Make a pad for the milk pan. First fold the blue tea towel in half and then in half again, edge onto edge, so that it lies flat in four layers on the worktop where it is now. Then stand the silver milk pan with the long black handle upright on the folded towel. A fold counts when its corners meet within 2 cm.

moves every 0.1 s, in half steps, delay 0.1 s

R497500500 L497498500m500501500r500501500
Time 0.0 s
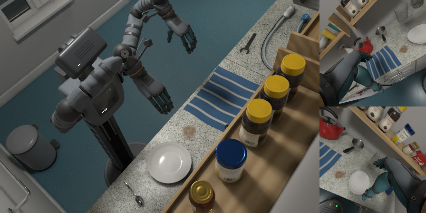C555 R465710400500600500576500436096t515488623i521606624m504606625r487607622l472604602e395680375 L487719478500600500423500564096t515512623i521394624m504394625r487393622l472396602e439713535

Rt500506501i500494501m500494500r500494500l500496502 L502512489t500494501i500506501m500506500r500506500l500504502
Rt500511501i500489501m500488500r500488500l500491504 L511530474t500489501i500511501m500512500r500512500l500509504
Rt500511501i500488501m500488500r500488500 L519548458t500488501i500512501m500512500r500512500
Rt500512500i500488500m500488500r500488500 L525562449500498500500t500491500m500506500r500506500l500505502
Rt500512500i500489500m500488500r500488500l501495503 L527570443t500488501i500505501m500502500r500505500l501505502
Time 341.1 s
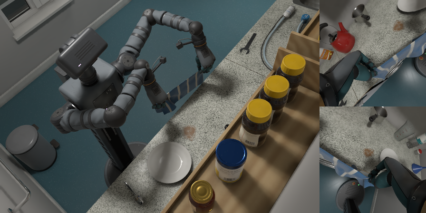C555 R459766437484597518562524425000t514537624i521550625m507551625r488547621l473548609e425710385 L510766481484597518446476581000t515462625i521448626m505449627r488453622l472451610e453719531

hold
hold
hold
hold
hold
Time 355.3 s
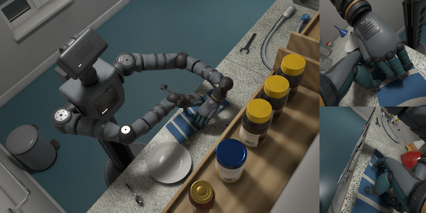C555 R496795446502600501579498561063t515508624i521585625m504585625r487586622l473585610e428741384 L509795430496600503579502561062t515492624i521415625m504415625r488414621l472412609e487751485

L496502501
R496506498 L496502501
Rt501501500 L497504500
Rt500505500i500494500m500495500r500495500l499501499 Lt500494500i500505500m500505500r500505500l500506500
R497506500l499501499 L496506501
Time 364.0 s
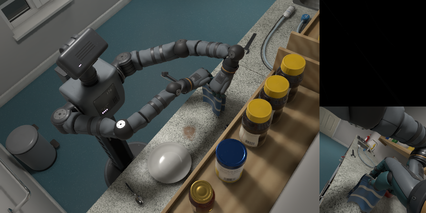C555 R514756455539587530570451552002t514533624i521549625m503549627r487549622l472588610e428729383 L527756439515597518576477560000t516465624i522449626m505451626r488453622l473451609e489722476

hold
hold
R484518492500500497500 L485518494
R472534483502498499500 L472536483503502500500
R460534473 L459534471
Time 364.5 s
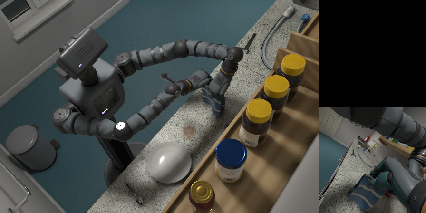C555 R512759454539587530569450552002t514533624i521549625m503549627r487549622l472588610e428729381 L525759438515597518577477560000t516465624i522449626m505451626r488453622l473451609e489723477

R448526464500500500500 L448524464
R443524460497500502500 L444524462498500501500
R446530461495500506500 L446528461497500502500
R451536464494500509500 L451534464496500505500
R455540466491500512500 L455540466495500506500
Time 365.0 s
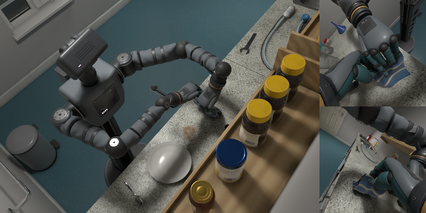C555 R499767443537588529570453554002t515533624i521549625m503549627r487548622l472588610e421733367 L512767427514597518577478560000t516465624i522449626m505451626r488453622l473451609e490729481

R456542468490500513500 L456542468495500506500e500518500
R456542468491500512500 L455540466495500506500e500516497
R455542466491502512500 L455540466495500504500e502516493
R455542466491502512500 L454542465496500505500
R455542466490500513500 L455542466496500505500
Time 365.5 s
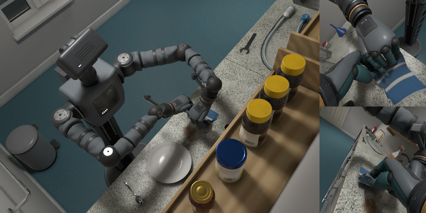C555 R488779434527594521575466557002t515532624i521549625m503549627r487548622l472588610e416735358 L500779418509599514578484560000t516465624i522449626m505451626r488453622l473451609e490734482

R455542466490500513500 L455542466495500506500
R456540468491500512500 L456542468
R457538469493500510500 L457540469495500504500
R463534473492500509500 L463534473495500504500
R472526479493500508500 L472526479498500504500
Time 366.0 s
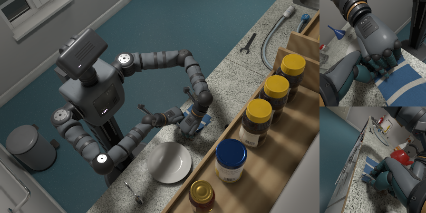C555 R476790425516598513578479559002t515532624i521549625m504549626r487548622l472588610e410736352 L488790409504599510579490561000t516465624i522449626m505451626r488453622l473451609e490740479

R484514489 L484514489
L493504498
hold
hold
R495500496504502495500 L496494498506500491500
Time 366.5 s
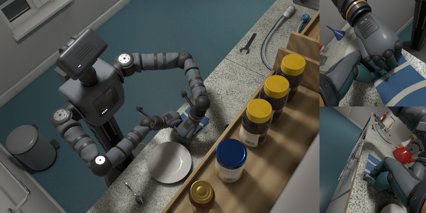C555 R473793423514598511578482560002t515532624i521549625m504549626r488548622l472588610e408736350 L486793407503599510579492561000t516465624i522449626m505451626r488453622l473451609e490742477

R492496496507502490500 L492488496515500479500
R492492496510500487500 L490486493519500476500
R492490496514500485500 L487486492521500475500e503470460
R492492496514500485500 L489488496523500473500
R492492499511500484500 L492490496523500473500
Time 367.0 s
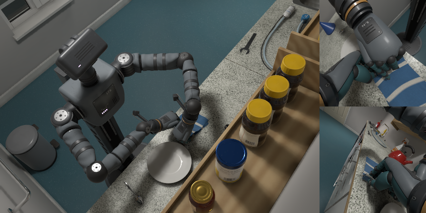C555 R473791422525595520575469558002t515532624i521549625m504549626r488548622l472588610e403741347 L485790406522594525575467558000t516465624i522449626m505451626r488453622l473451609e490737472

R494494499511500484500 L491492494523500473500
R493494498512500486500 L491492494521500475500
R492496496512502489500 L491494494518500477500
R493498498508502491500 L492496496516500481500
R494498499504500495500 L494496499509500488500
